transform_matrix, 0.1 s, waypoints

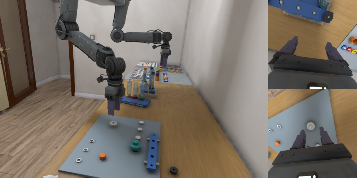R 261 -277 89, -1 0 -100, -5 100 0, 48. L 310 385 222, 0 0 -100, -42 91 0, 94. Base. Camera 611 -888 428, -37 88 -31, 91 41 6
right matrix: -0.999 -0.050 -0.005 0.261 -0.050 0.999 0.002 -0.277 0.005 0.002 -1.000 0.089; gripper: 0.048
left matrix: -0.906 -0.423 -0.001 0.310 -0.423 0.906 0.002 0.385 0.000 0.002 -1.000 0.222; gripper: 0.094
base: 0.000 0.000 0.000

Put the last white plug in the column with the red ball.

right matrix: -0.999 -0.047 -0.002 0.264 -0.047 0.999 -0.003 -0.285 0.002 -0.003 -1.000 0.057
left matrix: -0.906 -0.423 -0.003 0.310 -0.423 0.906 0.004 0.385 0.001 0.005 -1.000 0.222
